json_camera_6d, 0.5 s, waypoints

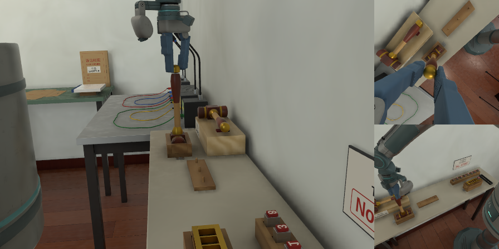R -46 -166 981, 3 97 24, -82 16 -54, 28. Base. Camera 1155, -3 -97 -24
{"arm": {"position": [-0.046, -0.166, 0.981], "rotation": [0.566, 0.177, -0.805, -0.824, 0.159, -0.544], "gripper": 0.028}, "base": [0.000, 0.000, 0.000]}

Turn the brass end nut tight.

{"arm": {"position": [-0.047, -0.170, 0.996], "rotation": [-0.579, 0.214, -0.787, -0.815, -0.112, 0.569], "gripper": 0.020}, "base": [0.000, 0.000, 0.000]}
